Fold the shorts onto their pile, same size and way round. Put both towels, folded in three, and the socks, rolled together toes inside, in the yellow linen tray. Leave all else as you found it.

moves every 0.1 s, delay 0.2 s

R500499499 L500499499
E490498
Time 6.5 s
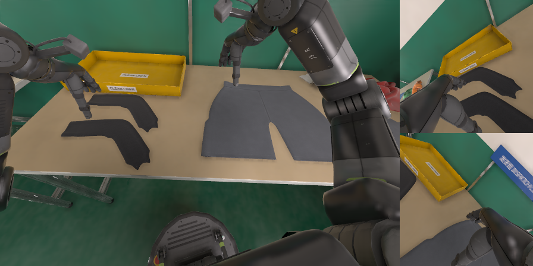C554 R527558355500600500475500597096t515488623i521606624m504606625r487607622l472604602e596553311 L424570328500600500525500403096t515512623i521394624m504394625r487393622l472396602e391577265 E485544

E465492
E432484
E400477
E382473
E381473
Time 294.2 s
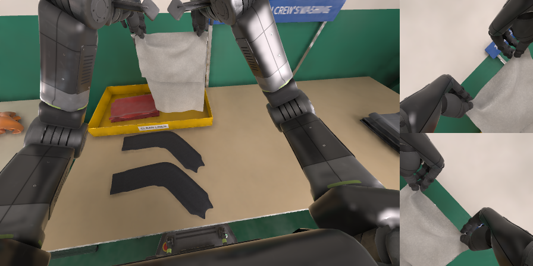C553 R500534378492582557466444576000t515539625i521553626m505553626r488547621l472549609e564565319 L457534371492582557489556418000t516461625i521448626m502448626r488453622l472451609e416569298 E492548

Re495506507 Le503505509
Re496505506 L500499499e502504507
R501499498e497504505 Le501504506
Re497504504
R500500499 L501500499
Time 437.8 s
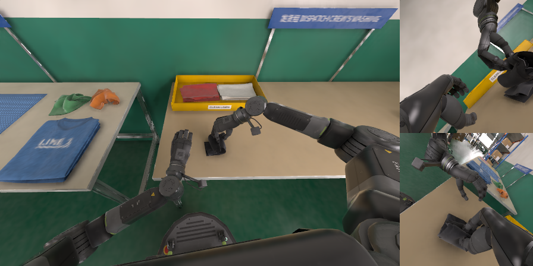C551 R525627343498600500400498501005t514532625i521552626m504553626r487549622l472549610e610575297 L487626339502558582480580444050t515486624i521421625m504421625r487420622l473418610e412625248 E492548

R493492499500500484500 L489500499499503500500
R493493499500499484500 L490499499500504500500
R493494499500499484500e477487519 L491499499500504500500e485491500
R493495499500500484500e476487518 L490499499499504500500e485490501
R493496499500500486500e477489516 L492500499499503500500e488492500
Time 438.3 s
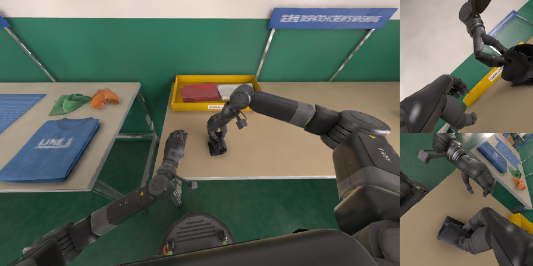C551 R523624343526597500403526500005t514532625i521552626m503552626r487549622l472549610e601570306 L482626338507559581476580444050t515486624i521421625m504421625r487420622l473418610e405621246 E492548

R493497498500499488500 L494500499499502500500
R495497499500499491500 L496499499500502500500
R497498499500500493500 L498498499500502500500
hold
hold
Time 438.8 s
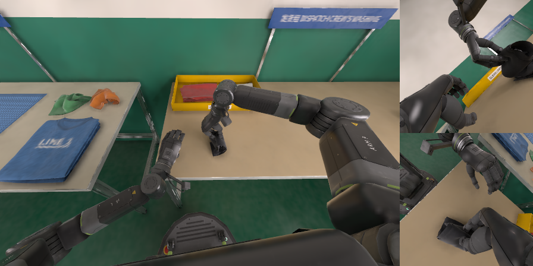C551 R521622343545589500411545499005t514533625i521552626m503552626r487549622l472549610e591565314 L479626338511559580473579445050t515486624i521421625m504421625r487420622l473418610e399618246 E492548

hold
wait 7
R499499499500500499500
R499499499501499497500 L497499499
R498499499501499494500 L494498499500501501500
R497500499501499490500 L489497498499502501500
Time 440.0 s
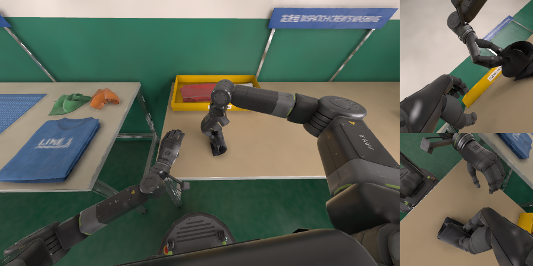C551 R520622343547588500412547500004t514533625i521552626m503552626r487549622l472549610e589564315 L479626338511560579473579445050t515486624i521421625m504421625r487420622l473418610e398617246 E492548

R495500499500499486500 L487496498499503501500
R494501498500498485500 L485497499498503500500
R493500498501498485500 L486497499
R494501498501498485500 L487497499499502500500
R493501498501498485500 L488497499499503501500
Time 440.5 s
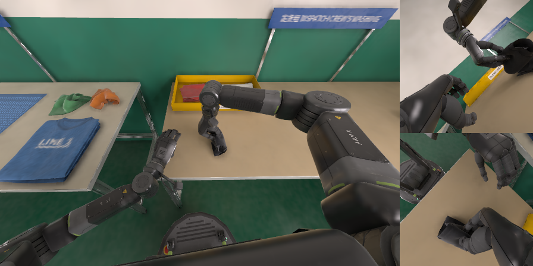C551 R519623343563578502422563498004t514533625i521552626m503552626r487548622l472549610e580563318 L474625338513561578470577444050t515486624i521421625m504421625r487420622l473418610e393613244 E492548

R493502498501498485500 L488496499498503501500
R492502498501498486500t505537483 L489496499498503501500
R491502498501498488500 L489497499
R491503498501498491500 L490497499499502501500
R490505498501498493500 L491497499499502501500
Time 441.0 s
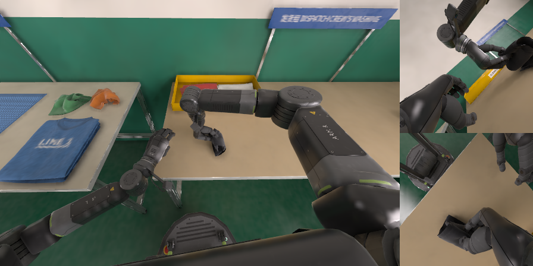C551 R517623342580559505441581497004t514533625i521552626m503552626r487548622l472549610e564562322 L468624338516564576467576443050t515486624i521421625m504421625r487420622l473418610e387607243 E492548

R489508498500498494500 L492497500500502501500e490489499
R489509498500498495500 L493498499500502500500
R490508498500498496500 L493498499
R492507498501498498500 L495498499
R494506498 L497498499
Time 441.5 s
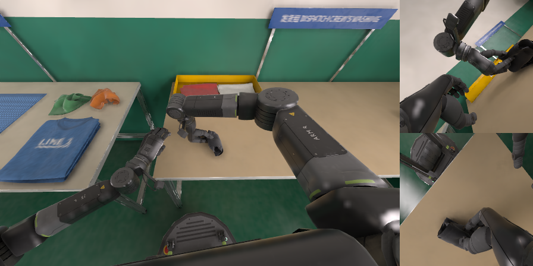C551 R511626342587548508452588495004t514533625i521552626m503552626r487548622l472549610e552563322 L463623338518564574464575444050t515486624i521421625m504421625r487420622l473418610e382602242 E492548

R496505498 L498498499
R498504499500499500500
L500499499
R500500499
hold
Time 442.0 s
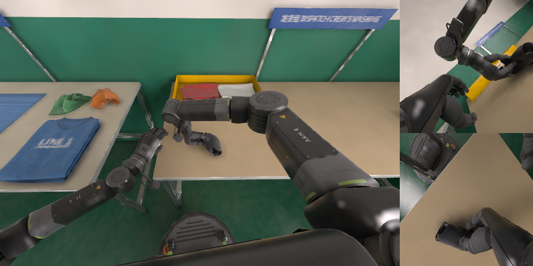C551 R508629341588546510454589495004t514533625i521552626m503552626r487548622l472549610e548566321 L461623338518564574464575444050t515486624i521421625m504421625r487420622l473418610e381601240 E492548

hold
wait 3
R502499499 L502499500
hold
hold
hold
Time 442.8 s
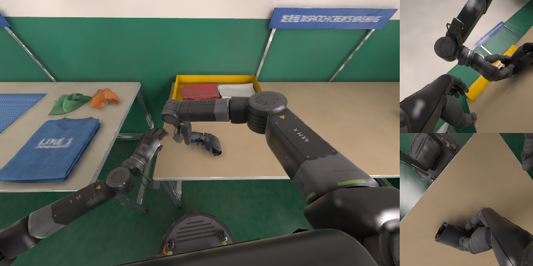C551 R508630341588546510454589495004t514533625i521552626m503552626r487548622l472549610e548566321 L461623338518564574464575444050t515486624i521421625m504421625r487420622l473418610e381601240 E492548

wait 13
R503496500499501507500t505537484e513495502
R504493500498501514500t504532487i499484493m502492496r500501500l500502500e527493502
R503491500497501519500t502517494i500496497m501501498r500507500l500507500
R500492499498500520500t501501498i501507499m501509499r499516502l499513501
R498494498498500520500t502497499i503511500m500510499r500512500l500511500
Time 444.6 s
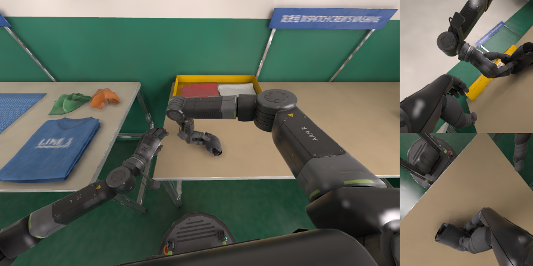C551 R508629341582557509443582494004t513533625i518552626m504553626r487549622l472550610e553564322 L461623338518564574464575444050t515486624i521421625m504421625r487420622l473418610e381601241 E492548

R497495499498500519500t501495500i502509499m500508499r501507499
R497496499497500519500i501506499r501503498l501505499
R496497499498500520500i500501499m500501500
R495498498498500520500t500500501i499499500m500499500r500501500
R494500498498500520500t500505499i499499500m501500500r500497500l500498500
